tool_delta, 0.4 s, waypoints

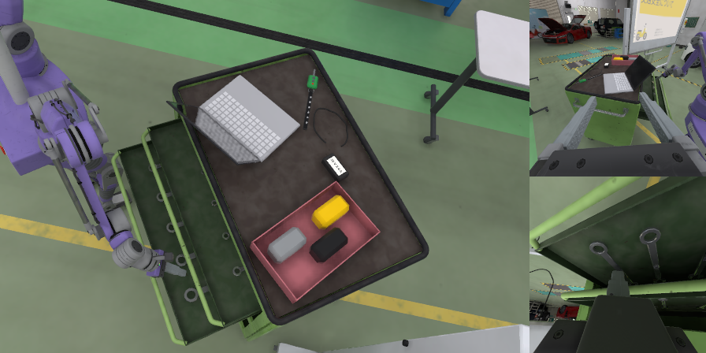R -83 1443 292, 62 78 -6, 10 0 100, 0. L -227 987 1265, 59 31 -75, -76 -10 -64, 80. Camera 2209, 12 90 42, 99 -14 0

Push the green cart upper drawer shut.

R465527531498498498500 L500500500
